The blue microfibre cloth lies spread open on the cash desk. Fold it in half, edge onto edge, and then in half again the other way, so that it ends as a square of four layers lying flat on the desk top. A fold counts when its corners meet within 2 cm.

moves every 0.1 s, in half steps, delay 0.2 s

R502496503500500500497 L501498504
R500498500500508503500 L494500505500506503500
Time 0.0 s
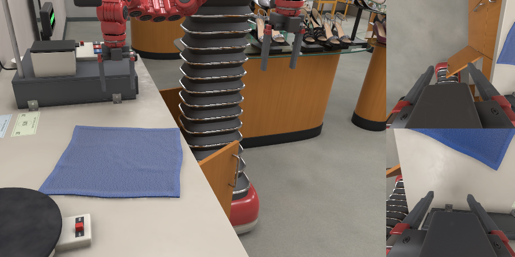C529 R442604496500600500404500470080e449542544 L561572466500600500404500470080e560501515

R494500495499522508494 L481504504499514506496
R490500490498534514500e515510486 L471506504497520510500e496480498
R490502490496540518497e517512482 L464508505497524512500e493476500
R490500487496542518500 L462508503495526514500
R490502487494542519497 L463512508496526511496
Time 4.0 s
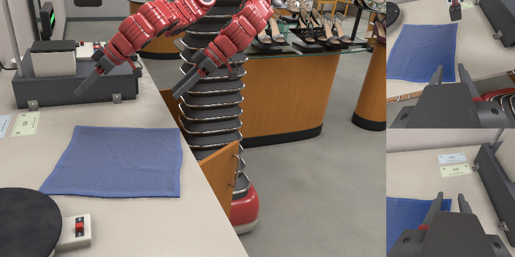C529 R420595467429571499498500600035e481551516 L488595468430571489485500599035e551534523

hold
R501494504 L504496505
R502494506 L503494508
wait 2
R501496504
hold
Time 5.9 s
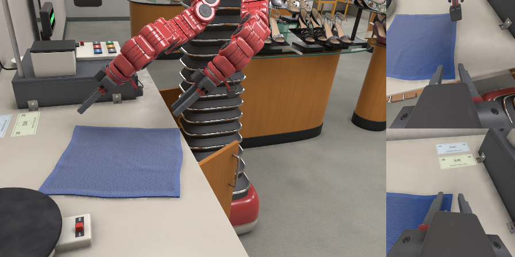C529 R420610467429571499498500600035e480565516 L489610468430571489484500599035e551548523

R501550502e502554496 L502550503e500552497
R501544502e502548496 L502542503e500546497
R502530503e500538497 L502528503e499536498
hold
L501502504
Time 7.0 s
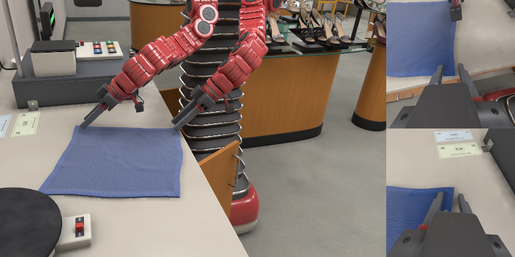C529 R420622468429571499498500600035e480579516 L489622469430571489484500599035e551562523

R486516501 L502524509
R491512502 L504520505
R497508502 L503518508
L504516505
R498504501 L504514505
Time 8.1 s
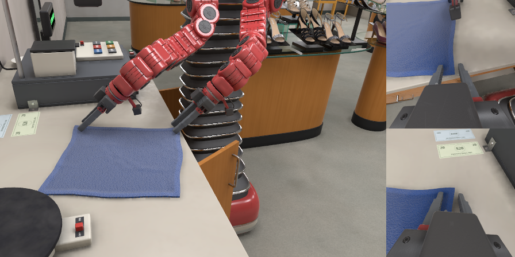C529 R418624467429570498498500600035e480580516 L488624469429570488485501599035e552565523

R498504497 L504510502
R498504494502500499483 L503510500503500498486
R500504493 L503510498
R500504493502502499491 L502510496503500498491
R499504488 L501510492
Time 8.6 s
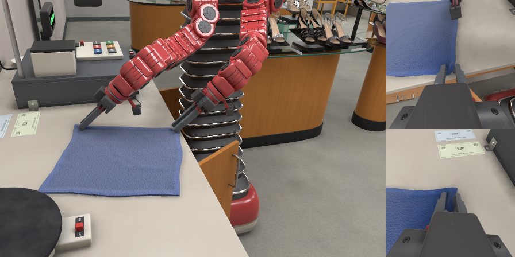C529 R418624467429570498498501600018e480579515 L489624468429569488485502599018e552565523

R500504490502500499495 L501510492503500498495
R500504490 L501508492502500496500
R502504489 L502508493
hold
hold
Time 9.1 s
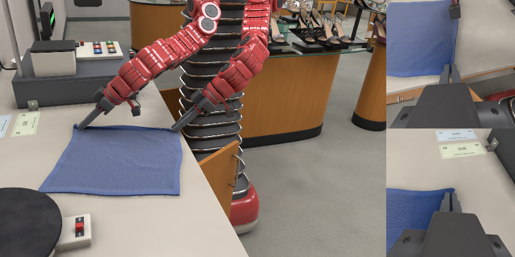C529 R418624465429571499499500600004e483578512 L488624466429570489485500599005e552561519

R502504499500500500500
hold
hold
hold
R496490508500498497500 L500494510
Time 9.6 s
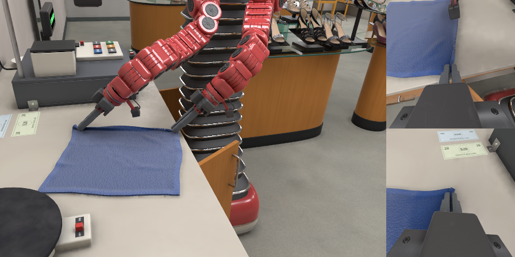C529 R418624464429570499499500600004e484577511 L488624465429570489485501599005e553560517

R491476514500494497500 L494482519502496496500
R482468519500488497500 L482474539502492496500e465510559
R476466521499482496500 L471470557502490496500e471532574
R472476526501478494500e435508547 L465476574501488494500e481544587
R472482523502474493500e436510551 L461478582501488494500e494546582
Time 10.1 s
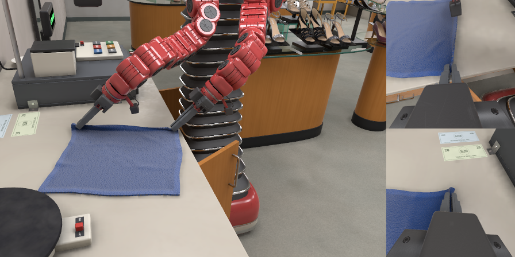C529 R416622464430571497495500600004e480577514 L487622467430571489483499599004e549559522

R473486520501474494500e438508554 L459482586501488494500e512548569
R472486526502474496500e440502560 L458482587501488494500e525546554
R472484536500478497500e443498563 L459482591500490497500e530540537
R474478545500482497500e445494567 L461478592502494499500e529532526
R473472558e448488567 L466472588e522526513
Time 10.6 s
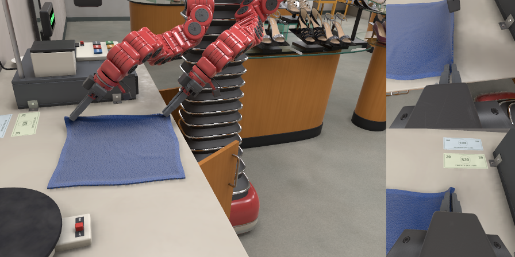C529 R410618469434574486479500598004e466578526 L480618483436575482474500596004e549569539

R477468565 L473466578e516518508
R483470560 L481468564
R487476550500498500500 L487472550501498502500
R493484530 L493482530
R496492518 L498490514
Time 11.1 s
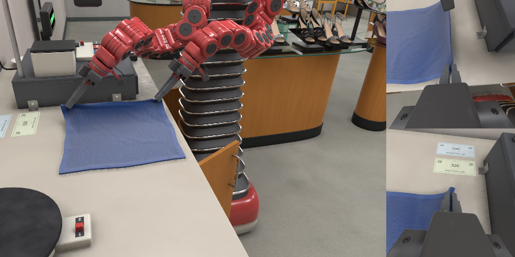C529 R405612480436575481471500596004e456576540 L472613501437575480471501596004e554574543

hold
hold
hold
hold
hold
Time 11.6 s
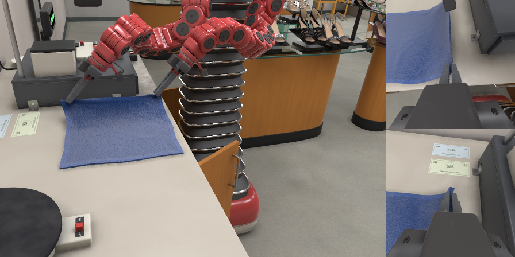C529 R404611484436575480470500596004e454575544 L471611504437575480470500595004e555574544

hold
L500496503
hold
hold
L501498502
R501496502 L501498502
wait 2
R508488484494502499500 L508490481494502499500
R514480465488502497500 L516482458488502497500
R521472442479504496500 L524472432479504496500
R527470427474504492500 L528466414474504495500
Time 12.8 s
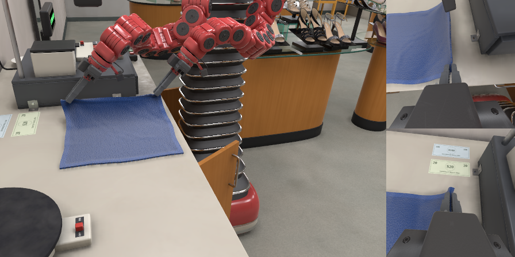C529 R404610483436575480471501596004e454575543 L471611504437575480471501596004e554574544

R529468416471506492500 L532466403470504493500
R531466409471504492500 L536468398470504493500
R535468401471502494500 L536470395470502493500
R537474397471500494500 L539476393471500492500
R536484395472500493500 L541484392471500492500
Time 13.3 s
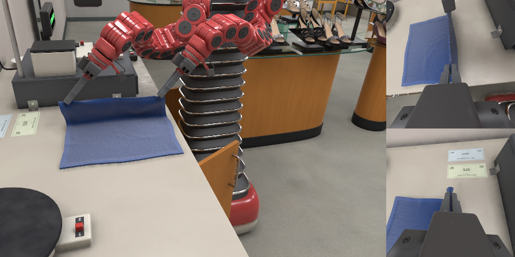C529 R409605467440574470475519595004e458573533 L477604485439573469475519595004e553570539

R537490392472500493500 L538490391474500492500
R536504398476500495500 L536508398475498494500e472486476
R535522406479500498500 L535524406478498494500
R530542420483500498500 L529544423484498495500
R527552432486500498500 L527556432488498497500
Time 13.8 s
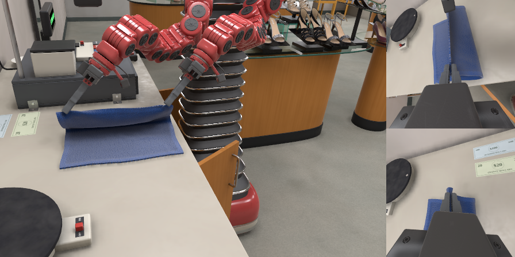C529 R416602444443569456477538590004e467573519 L484602462442569457477537590004e549565534

R521558444 L523562445490498497500
R518560454494500499500 L519560453
R516550461 L516550458
R514540465496500501500 L515544466
R512530473 L512530473497500500500
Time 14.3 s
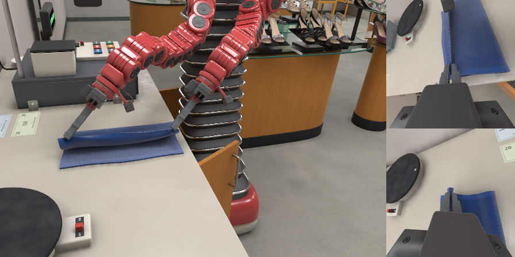C529 R421613429444567451478545586004e476576509 L489613446443566451478545586004e546566527

R510522480 L512522479
R508512481 L511514484499500498500e522472459
Le523476468
R502502496 L507498500499500498500
hold
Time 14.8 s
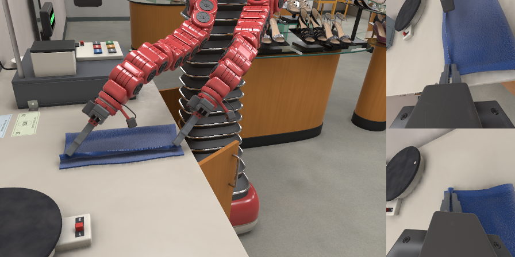C529 R423621422444566450478547586004e482575503 L491621439444566450477546586004e547562519

hold
hold
R501496504
hold
hold
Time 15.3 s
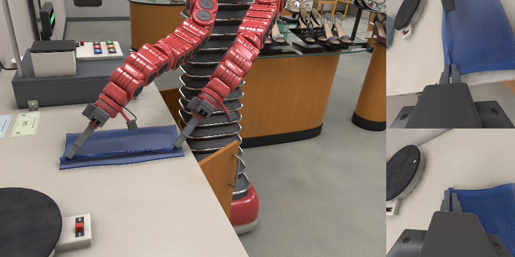C529 R424621421444566450478547586004e483574502 L492621439444566449478547586004e549561518

hold
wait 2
R500496503 L500496507
hold
hold
R500496503
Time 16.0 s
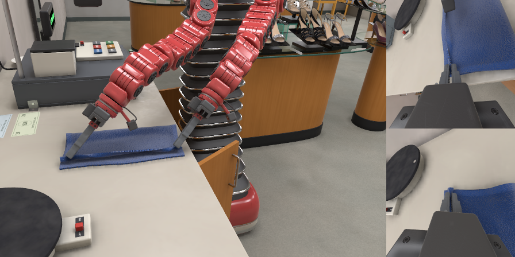C529 R424621421444566450478547586004e483574502 L492621439444566449478547585004e549562518

hold
R500496503
L502494506
L502494503
L504496499494498499500
L506496495490496497500
L507496492488496497500
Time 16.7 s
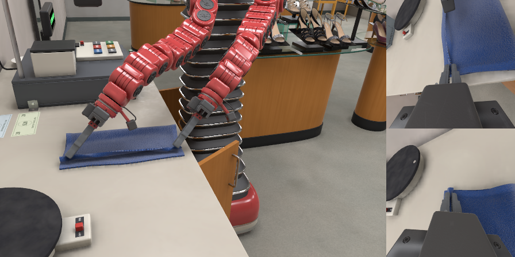C529 R423621421444566450478547586004e483574502 L491621439444566449478547585004e549562518

R501496502500498500522 L506494491489496498522
hold
hold
hold
L502500509
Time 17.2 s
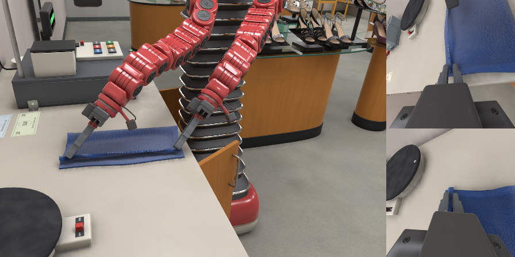C529 R423621421444566449477547586017e482574502 L492621436446563444476553582017e548565520

hold
R500498503
R500494503 L502498506
R501482504500498500500 L500486507499500498500
R499458506506492501500 L500462507497498500500
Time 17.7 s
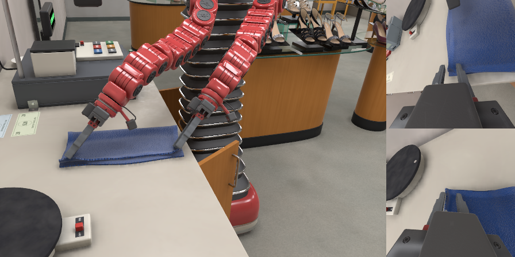C529 R424621421444566449477547586025e482574502 L492621436446562443476553581026e549566520

R499442508508484501500 L509444508494496499500
R497438510511474502500 L532438503493492498500e510512523
R498454514514466502503 L558444497495488496503e521504514
R497468512515460504500 L581460491499484496500e530498507
R495480514516456505500 L597466482501482494503
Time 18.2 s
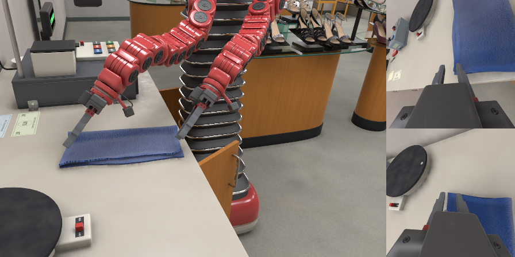C529 R423612422449568447468542585026e478572504 L495612437449562440474555579026e549569524

R495486514514454505500 L606474481502480493500
R494492515514454505503 L610478480502480493500
R495494514509454506500 L611484481504478492500
R495496514509454506500 L611484481502478493504
R495500514508452507500 L612482479501478494500
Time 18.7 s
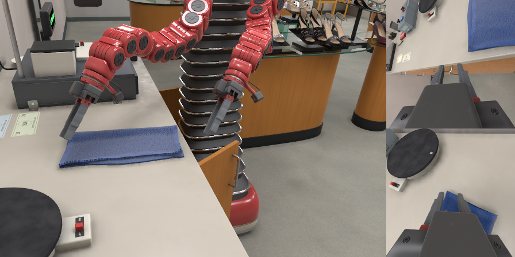C529 R422609425465573441441531574032e467571509 L516606433460564434466556576030e558569525

R494504515506452508503 L610486480501480494500
R495508516506452508500 L608488481501480494500
R495510516506454511500 L607490482501480494500
R494512515506454511500 L602492483499480496500
R495514514504454512504 L600494483499480496504
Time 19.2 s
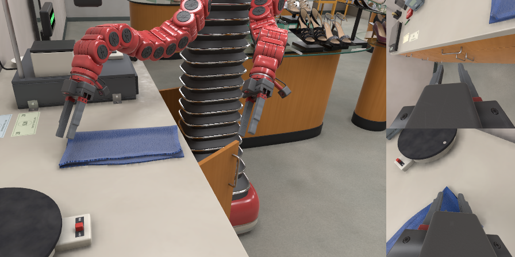C529 R420611427482575436417523551035e457571514 L539604428474566430457557570034e567568524

R495518514504452512500 L600494483499480496500e523484490
R494522515503454510500 L597496482499480496503e518482491
R495524514501454512500 L594496485496482495500e518484497
R494520515501456512500 L589496485496482495500e517488492
R498520514500462510500 L577498489496486495500e514490492
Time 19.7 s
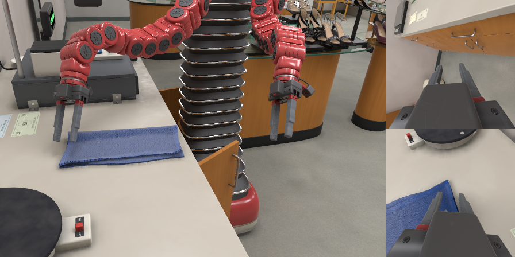C529 R419615430498576435403515520039e449570515 L560603423486567427449559563039e574566523

R498512511499472508503 L557498492498488497500
R500504507498484504500 L533498498
hold
hold
R500496503
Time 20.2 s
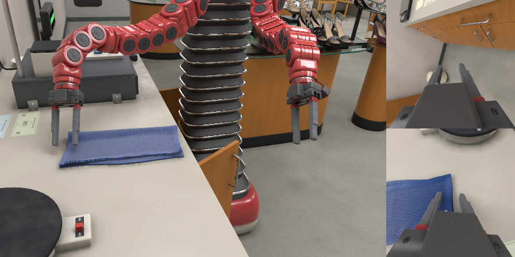C529 R418619432508576436400509498042e444568516 L573603421494566425446561558039e578564522

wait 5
L503498500
R503496500
hold
L504496502
hold
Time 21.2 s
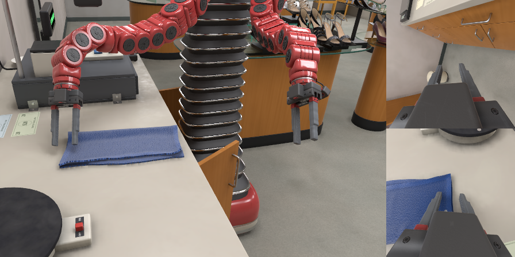C529 R418619432508576436400509498042e443568516 L573603421494566425446561557039e577564522

hold
hold
R516480505503508498500
R535466506508518497497
R565462506511528494500
R588470507514534492500
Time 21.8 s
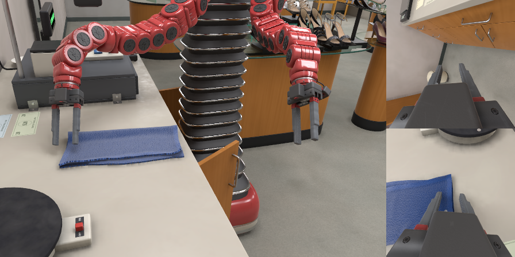C529 R419618432507577436400509501042e444568516 L573603420494566425446561557039e578564522

R603480507514540492500
R612486506513542490500
R615492506511546492500
R616494508511546492496
R619496508510546493500
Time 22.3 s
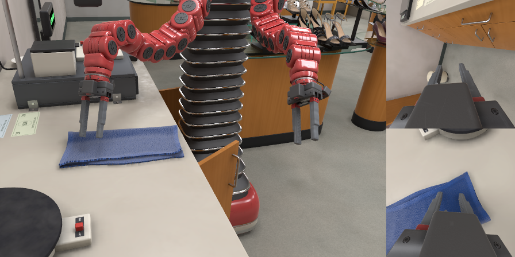C529 R438613433494582443405513528039e457573516 L574603420494566425446561557039e577564522

R619498508508546494500
R618500507506548495500
R619502508506548498497
R617508509504548499500
R617512509504548499500
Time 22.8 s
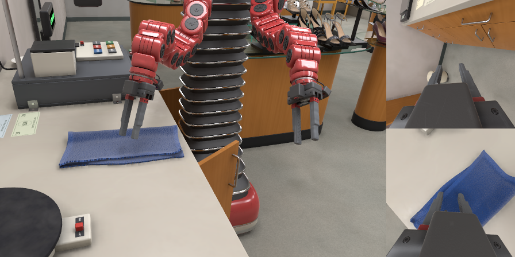C529 R463612434480586452421514559032e478575511 L574603420494566425446561557039e577564522

R614518509500548500500
R609522508498546501500
R592524509500538503500
R570520507500528503500
R542510506500516503500
